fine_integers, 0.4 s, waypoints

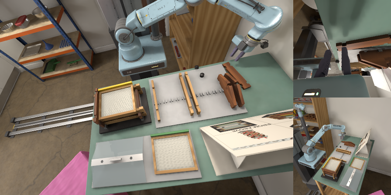R 332 562 47, 7 -34 -94, 98 22 0, 28. Base. Camera 821 139 650, -51 -11 -86, 11 98 -19
33214,56209,4670,17803,22251,-3200,2800,0,0,0

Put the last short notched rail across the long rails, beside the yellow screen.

33199,56282,3570,17941,22166,-3239,2800,-1,5,1
